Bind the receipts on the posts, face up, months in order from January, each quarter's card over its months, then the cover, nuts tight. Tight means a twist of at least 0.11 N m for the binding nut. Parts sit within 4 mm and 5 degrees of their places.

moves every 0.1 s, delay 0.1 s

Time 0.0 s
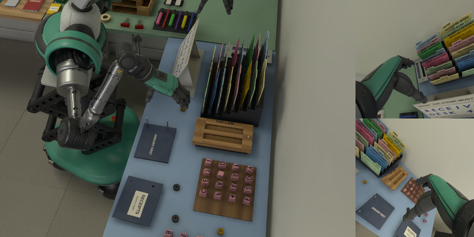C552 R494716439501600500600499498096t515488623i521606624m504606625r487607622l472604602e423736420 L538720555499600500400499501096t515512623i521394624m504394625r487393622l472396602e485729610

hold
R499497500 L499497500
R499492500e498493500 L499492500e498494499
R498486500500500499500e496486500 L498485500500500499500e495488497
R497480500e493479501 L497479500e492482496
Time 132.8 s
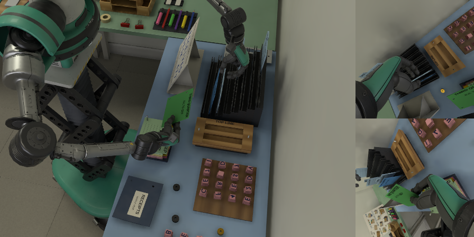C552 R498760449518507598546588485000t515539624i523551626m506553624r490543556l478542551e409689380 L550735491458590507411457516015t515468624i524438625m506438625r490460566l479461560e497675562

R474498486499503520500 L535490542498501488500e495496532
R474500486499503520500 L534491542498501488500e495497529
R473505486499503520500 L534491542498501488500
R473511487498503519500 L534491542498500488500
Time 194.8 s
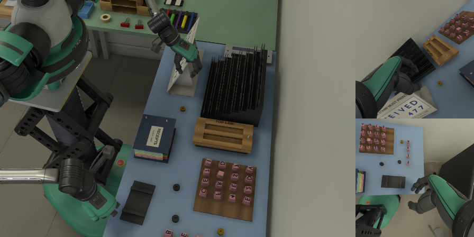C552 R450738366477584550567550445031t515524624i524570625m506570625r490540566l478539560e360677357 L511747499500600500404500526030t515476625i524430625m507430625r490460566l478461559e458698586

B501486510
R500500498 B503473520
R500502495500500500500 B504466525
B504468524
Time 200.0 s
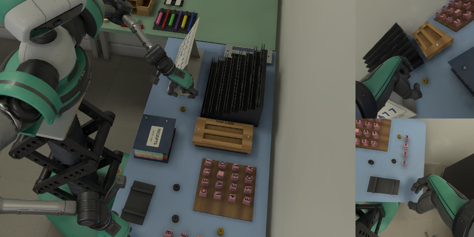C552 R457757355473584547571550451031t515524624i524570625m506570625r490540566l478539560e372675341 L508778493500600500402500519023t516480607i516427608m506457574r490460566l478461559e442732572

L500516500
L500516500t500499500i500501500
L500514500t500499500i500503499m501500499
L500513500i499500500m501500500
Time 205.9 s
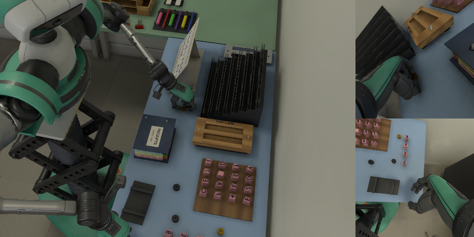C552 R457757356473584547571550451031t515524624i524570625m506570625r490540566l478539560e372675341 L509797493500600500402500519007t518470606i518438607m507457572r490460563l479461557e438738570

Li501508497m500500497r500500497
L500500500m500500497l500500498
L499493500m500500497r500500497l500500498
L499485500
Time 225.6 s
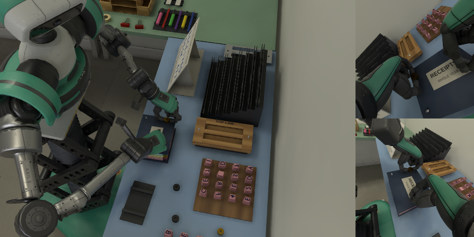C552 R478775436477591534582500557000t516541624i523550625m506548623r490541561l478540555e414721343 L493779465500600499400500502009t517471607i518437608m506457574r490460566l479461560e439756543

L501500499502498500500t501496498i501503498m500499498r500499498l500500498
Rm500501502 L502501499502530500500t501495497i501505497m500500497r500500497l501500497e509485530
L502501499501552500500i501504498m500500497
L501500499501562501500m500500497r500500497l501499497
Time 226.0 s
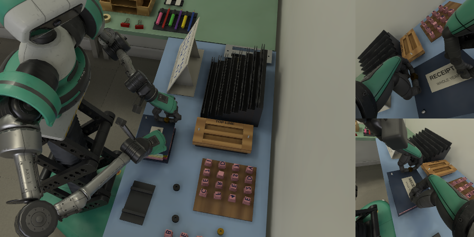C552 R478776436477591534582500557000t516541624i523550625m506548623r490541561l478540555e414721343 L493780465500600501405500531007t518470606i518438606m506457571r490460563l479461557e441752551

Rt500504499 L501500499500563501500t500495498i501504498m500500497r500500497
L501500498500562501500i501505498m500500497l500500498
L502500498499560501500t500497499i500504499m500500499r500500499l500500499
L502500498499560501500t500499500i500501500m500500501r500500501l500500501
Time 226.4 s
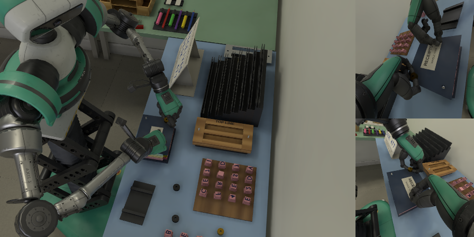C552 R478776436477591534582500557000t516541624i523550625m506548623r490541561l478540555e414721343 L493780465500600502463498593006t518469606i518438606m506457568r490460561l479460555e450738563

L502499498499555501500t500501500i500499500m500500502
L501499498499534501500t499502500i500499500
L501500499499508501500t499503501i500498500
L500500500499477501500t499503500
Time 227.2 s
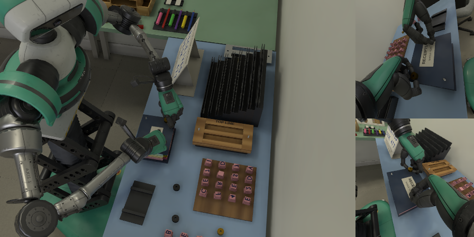C552 R478775436477591534582500557000t516541624i523550625m506548623r490541561l478540555e414721343 L493780465499600501442499581012t518473606i518434607m506457570r490460562l479460556e448740563

L500499499500438499500t500498501i500501501m500500504r500500504l500501504
L500499500500437499500t500496501i500504501m500500504
L500499500500439499500t500496501
Rm500501502 L499499500500458499500t500500499i499500500
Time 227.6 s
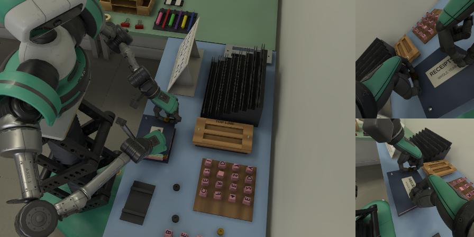C552 R478775436477591534582500557000t516541624i523550625m506548623r490541561l478540555e414721343 L493779466500600499400500508009t517471607i518437608m506457574r490460566l478461560e440755545

Lt501497498i500502498m500500499r500500499l501500499
L500501499502496500500t501494497i501505497m500500497r500500497l501500497
Lt500496498i500503498
Lt500497500i500502500m500500497r500500497l501500497
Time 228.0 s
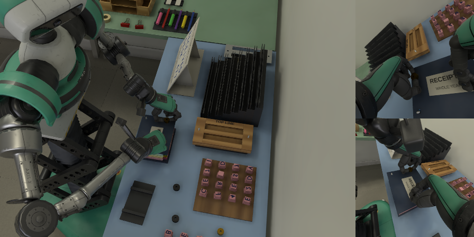C552 R478775436477591534582500557000t516541624i523550625m506547623r490541561l478540555e414721343 L492779465500600500400500492007t518470606i518438607m506457572r490460563l479461557e439757540

L501500499500503500500m500500497r500500497e504497505
L502500499500523500500t500497499m500500497l500500498
L502501499501546501500t501496498i501504498m500500497r500500497l500500498
L502501499501559501500i501505498m500500497l500499498
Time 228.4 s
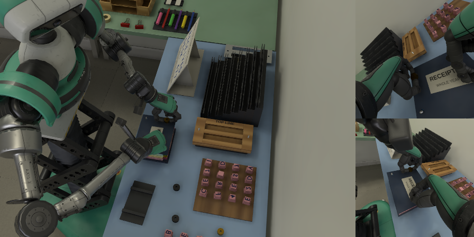C552 R478775436477591534582500557000t516541624i523550625m506548623r490541561l478540555e414721343 L493779465500600501403500523007t518469606i518438607m506457568r490460560l479461555e442753549

L502501498500562501500t500495498m500500497r500499497l501499498
L502500498499562501500t500494498i501506498m500500497l500499498
L501500498499561501500t500495498i501505498
L501501498499560501500t500498499i500502499m500500501r500500501l500500501
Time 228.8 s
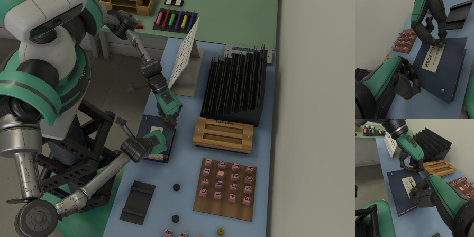C552 R478775436477591534582500557000t516541624i523550625m506547623r490541561l478540555e414721343 L493780465500600502455498589006t518469606i518438607m506457564r490459558l479460552e450738563

L502501498499559501500t500501500i500499500r500501501
L502500498499543501500t500502500
L501500498499520501500t500503500i500499500
L500500499499489501500t500503500i500498500
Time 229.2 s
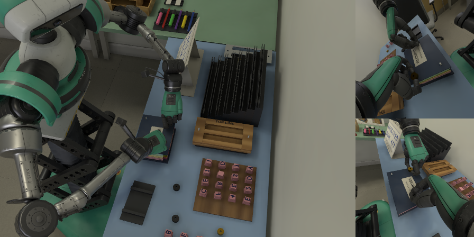C552 R478776436477591534582500557000t516541624i523550625m506547623r490541561l478540555e414721343 L494779464501600501512499599009t519471606i518436607m506457566r490460559l479460553e458734560

L499500500500461500500t499502500e479507511
L498500501500445500500i500498500e468518508
L499500500499441500500t499501500
L500500500499440499500
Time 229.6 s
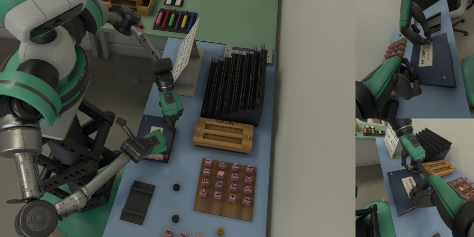C552 R478775436477591534582500557000t516541624i523550625m506547623r490541561l478540555e414721343 L493780465499600501449499586012t518473606i518434607m506457566r490460559l479460553e448740562

L500499500500438499500
L500499500500437499500t500496501i500504501m500500508r500499507l500501506
L499499500500436499500
L499499500501449499500t500496500i500504500
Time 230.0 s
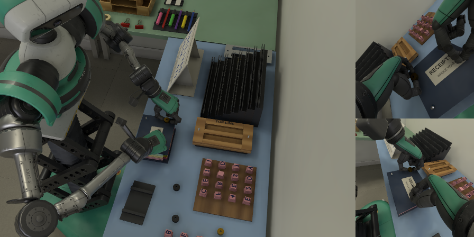C552 R478775436477591534582500557000t516541624i523550625m506547623r490541561l478540555e414721343 L493780465499600499401499516010t517472607i518437608m506457572r490460564l479461558e439755547

L499500499501473499500t500499499i500500499
L501500499502505500500t501497498i501503498m500500498r500500498l501500498
L502501499502536500500t501495497i501505497m500500497r500500497
L502500499501556500500t500496498i500504498m500500497l501500497
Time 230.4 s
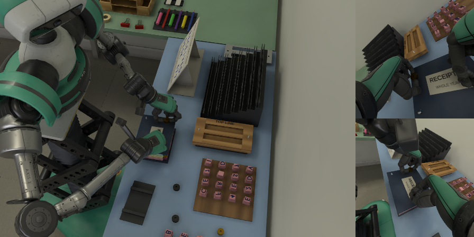C552 R478775436477591534582500557000t516541624i523550625m506547623r490541561l478540555e414721343 L493780465500600501401500514007t518470606i518438607m506457572r490459564l479461558e439755545

L501500499500563500500m500500497r500500497l501500497
L501500498500563501500t500496498i501504498m500500497
Rm500502502 L502500498500561501500t500496498i501505498m500500497r500500497l500500498
L502500499499560501500t500498499i501503499m500500499r500500499l500500499
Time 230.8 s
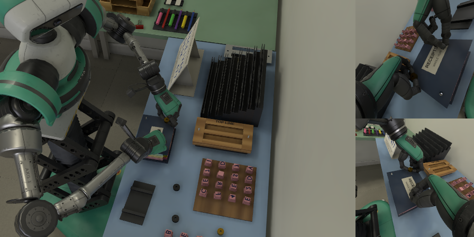C552 R478776436477591534582500557000t516541624i523550625m506547622r490541561l478540555e414721343 L493780465500600502448498585006t518469605i518438606m506457568r491460561l479461555e448741561

L502500499499559501500t499500500i500501500m500500502r500500501l500500501
L502499498499551501500t499501500i499499500
L502499498499530501500t499503500i499499500
L502500499499502501500t499503501i500498500
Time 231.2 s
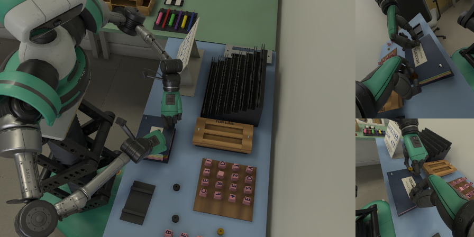C552 R478776436477591534582500557000t516541624i523550625m506547622r490541561l478540555e414721343 L494779464501600501512499599009t518471606i518436607m506457570r491460561l479461556e457736559

L500500500499471501500t499502500
L499500501500451500500
L498500500499442500500
L499500499499440499500e474526492
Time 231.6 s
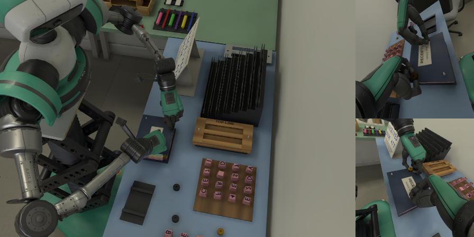C552 R478776436477591534582500557000t516541624i523550625m506547622r490541561l478540555e414721343 L493780465500600501457499590012t517473606i518435607m506457570r491460562l479461556e450738563

L500500500499439499500
L500499500500437499500t500497501i500502501m500500505r499500505l500500504
L500499500500436499500t500496501i500504501
L499499500500442499500
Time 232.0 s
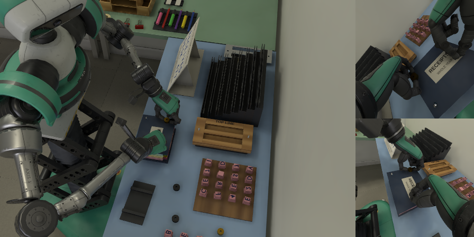C552 R478776436477591534582500557000t516541624i523550625m506547622r490541561l478540555e414721343 L493780465499600500403500524009t517471607i518436608m506457574r490460565l479461559e441753549

L499500499501464499500t501499499i500500499m500499500r500500501
L500500499502491500500t502496498i501502498m500500498r500500498l500500498
L501500499502524500500t501493497i501505497m500500497r500500497e507487524
L502501500501549500500t500495498m500500497r500500497l501500497
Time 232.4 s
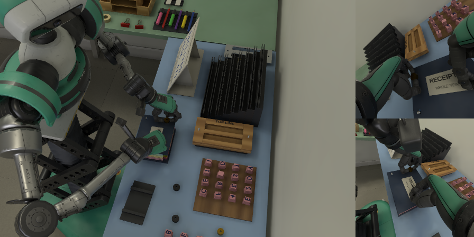C552 R478776436477591534582500557000t516541624i523550625m506548623r490541561l478540555e414721343 L493780465500600501400500507007t518470606i518438607m506457572r490460564l479461558e440756544

L502500499500561500500i500503499m500500497r500500497
L501500499500563501500i501504499m500500497r500500497l501499498
L501500499500562501500t500495498i501504498m500500497r500500497l500500498
L502500499500560501500t500496498i501504498
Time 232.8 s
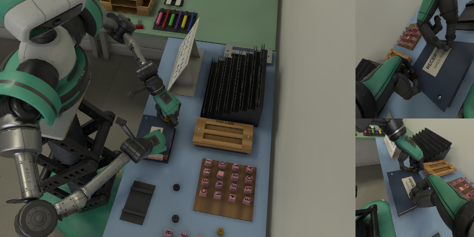C552 R478776436477591534582500557000t516541624i523550625m506547622r490541561l478540555e414721343 L493780465500600502441499581007t518469606i518438607m506456568r490460561l479460555e447741562

R498507498 L502500499499559501500t500499500i500501500m500500501r500500501l500500501
L503500498499557501500t500501500i499500500m500500502
L502499498498539501500t499502500i499499500
L502499498499515501500t499503501i500498500
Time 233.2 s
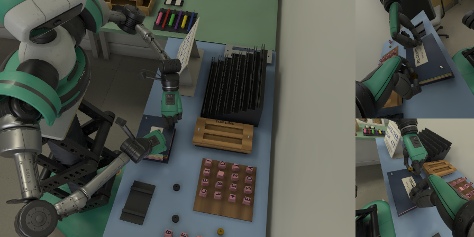C552 R478776436477591534582500557000t516541624i523550625m506547622r490541561l478540555e414721343 L493779464501600501510499600009t519470606i518436607m506456569r490460562l479460556e457734560

L501500500500483501500t499503500
L499501500500457500500e475512510
L498500501499444500500e466522506
L498500500499441500500t500501500
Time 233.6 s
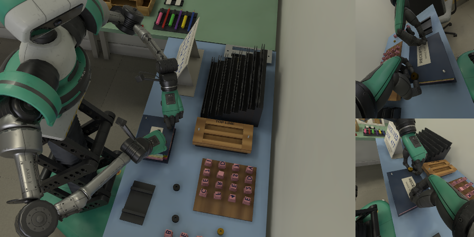C552 R478776436477591534582500557000t516541624i523550625m506547622r490541561l478540555e414721343 L493780465499600501464499593012t518473606i518435607m506456570r490460562l479460556e450739562

L500500500500439499500
L500499500500437499500t500500501i500500501m500500505r500500504l500501504
L500499500500437499500t500496501i500504501
L499499500500437499500
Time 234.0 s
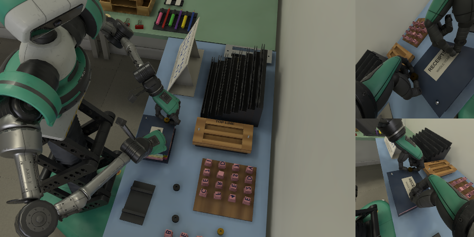C552 R478776436477591534582500557000t516541624i523550625m506547622r490541561l478540555e414721343 L493780465499600500406499533011t518473607i518436608m506457574r490460565l478461559e440752551

L499500500501454499500t500495500
L499500499501478499500t500498499i500501499l501500500
Lt501496497i501504497m500500497r500500498l501499498
Lt501495497i501505497r500500497
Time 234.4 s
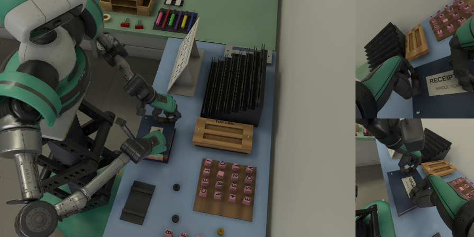C552 R478776436477591534582500557000t516541624i523550625m506547622r490541561l478540555e414721343 L493780465500600500400500492008t517470606i518438607m506457574r490460565l479461559e437759539

Lt500498499i500502499m500500497r500500497l501500497
Lt500497499i500503499m500500497r500500497l500500497
Lm500500497r500500497
L502500498m500500497r500500497l500500498
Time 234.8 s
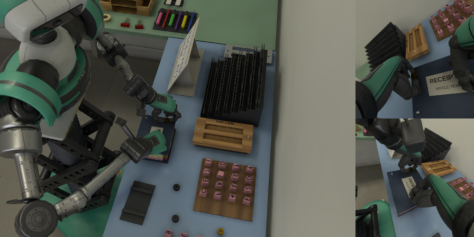C552 R478776436477591534582500557000t516541624i523550625m506547622r490541561l478540555e414721343 L492780465500600500400500492007t518469606i518438607m507456569r490460561l479460556e438759539

Lt500498499m500500497r500499498l500499498
Lt500497499i501504499m500500497r500499498
Lt501496498i501505498m500500497r500499498l500499498
Lt501495498r500499498l500499498
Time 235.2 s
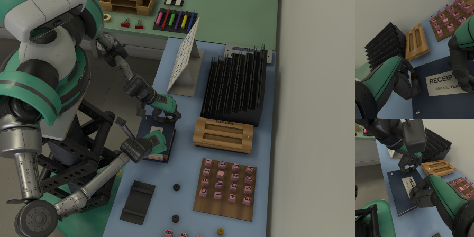C552 R478776436477591534582500557000t516541624i523550625m506547622r490541561l478540555e414721343 L493780465500600500400500492007t517469607i518438607m507456565r490459559l478459553e438759539

L501500499500507500500t501494497i501506497m500499498
L502501498501529501500r499499498l500499498
L503501498501551501500
L503500498500562501500m500499499r500499499
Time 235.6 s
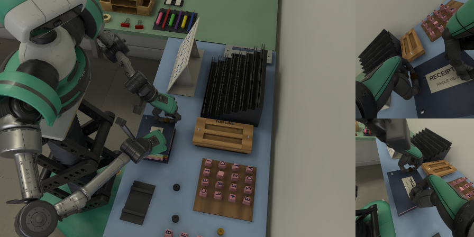C552 R478776436477591534582500557000t516541624i523550625m506547622r490541561l478540555e414721343 L493780465500600501404499529007t518469606i518439607m507455564r490458556l478458551e440754548

L502500498500563500500
L502501498499561501500
L502501498499560501500t500496498i501505498
L503501498499560501500t500499500i500501500
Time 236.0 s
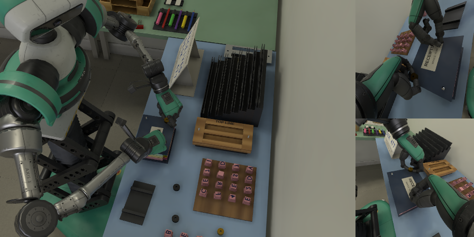C552 R478776436477591534582500557000t516541624i523550625m506547622r490541561l478540555e414721343 L493780464500600502461499592007t519469606i518439607m507455563r490458556l478458551e449740562

L502500497499556501500t500501500i500499500
L502500498499536501500t499502500i500499500
L502500498499511501500t498503500i500498500
L501501500500480501500t498503500i499497500
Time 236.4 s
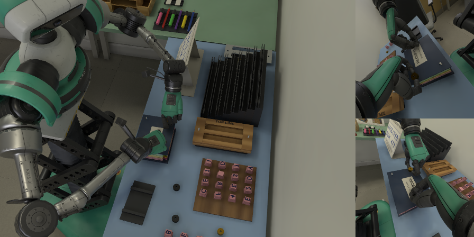C552 R478776436477591534582500557000t516541624i523550625m506547622r490541561l478540555e414721343 L494779464500600500511499599011t519472606i518437607m507455563r490458556l478458551e457736559

L499501501500456500500t499503500
L498501501500443500500i500498500
L498500500499440499500e472522496
L499500499499439499500
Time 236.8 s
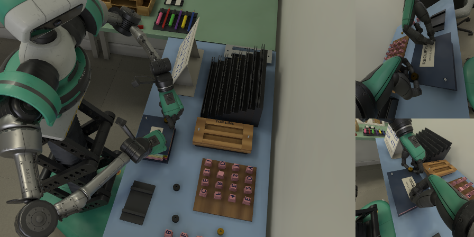C552 R478776436477591534582500557000t516541624i523550625m506547622r490541561l478540555e414721343 L494780465499600501444499583015t518474606i518434607m507455563r490458556l478458551e448741562

L500500500499438499500t499499501i500501501m500502509r500502507l501502506
L500500500500437499500t500495500i500504500m500502512r500502510l501503509
L499500500500438499500i500505500
L499500499501456499500t501499500i500501500m500500503
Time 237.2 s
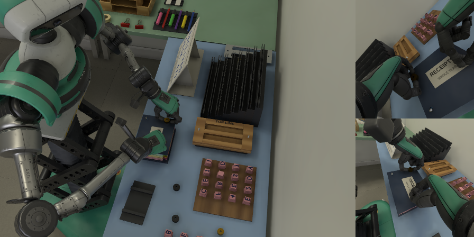C552 R478776436477591534582500557000t516541624i523550625m506547622r490541561l478540555e414721343 L493780465500600499401500510010t517472607i518437607m507457574r490460565l479461559e439756545

L500500499t501497499i501502499m500500499r500500499l500500499
L501500500502515500500t501494497i501504497m500500497r500500497l500500497e506492515
L502501500501543500500t501493497i501505497m500500497l501500497
L502500500501559501500t501492497i501506498m500500497r500500497l501499497
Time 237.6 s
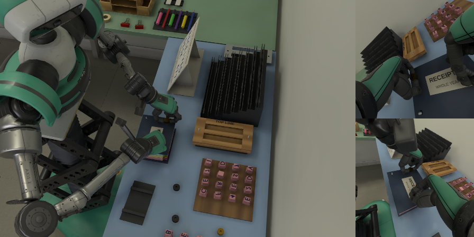C552 R478776436477591534582500557000t516541624i523550625m506547622r490541561l478540555e414721343 L493780464500600501402500521007t519470606i518439606m507457571r490460563l479461557e440754547

L502500499500563501500t499493498m500500497r500500497
L502500499500562501500m500500497l500500498
L503500500499560501500m500500497r500500498l500500498
L504500500499560501500t499498499i500502499m500500499r500500499l500500499
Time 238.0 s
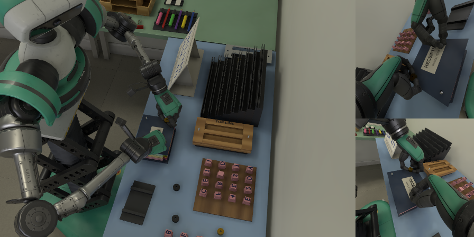C552 R478776436477591534582500557000t516541624i523550625m506547622r490541561l478540555e414721343 L493780464500600502453498588005t519469606i519440607m507457568r490460560l479460554e449740562

L505500499499560501500t500501500i500499500m500500502r500500501l500500501
L505500499498545500500t499502500i500498500
L504499499498522501500t498503501i500498500
L502500499499492501500t498503501i500498500
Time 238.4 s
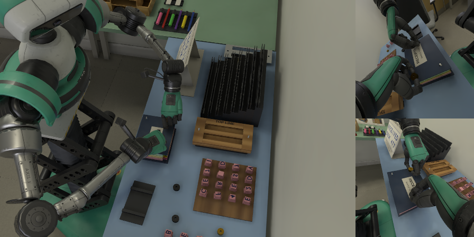C552 R478776436477591534582500557000t516541624i523550625m506547622r490541561l478540555e414721343 L494780464501600500512500599009t520471606i519437607m507457569r491460561l479460555e457735559

L501501500500464501500t499503500i500498499
L498501501500447500500
L498500500499441500500t500502500i500499500
L499500499499440499500e474530487
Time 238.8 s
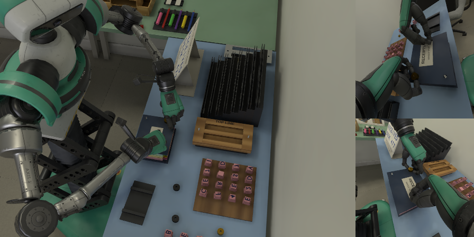C552 R478776436477591534582500557000t516541624i523550625m506547622r490541561l478540555e414721343 L494780464499600501451499587013t519474606i519435606m507457570r491460561l479460555e450738563

L499500500500438499500
L499500500500437499500t499496501i499504501m500500505r500500505l500501505
L499500500500436499500
L499499500500447499500t499496501
